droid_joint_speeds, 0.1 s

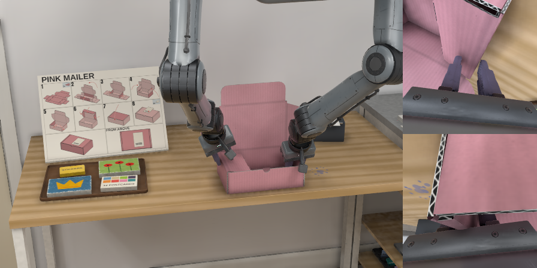R joints -21 -3 -27 70 31 -17 4, 291 -118 766, 56 -11 -82, 5 99 -10, 28. L joints -27 10 -19 90 -8 -25 30, 292 111 821, 50 -33 -81, 4 94 -35, 31. Torso joints 661. Base. Camera -1366 534 1585, 91 -19 -37, -22 -98 -2

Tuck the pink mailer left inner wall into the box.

[0.00, 0.01, 0.00, 0.01, 0.00, 0.00, 0.00, 0.71, 0.05, -0.15, -0.36, 0.03, 0.90, -0.42, -0.68, 0.68, 0.000, 0.000, 0.000, 0.00]
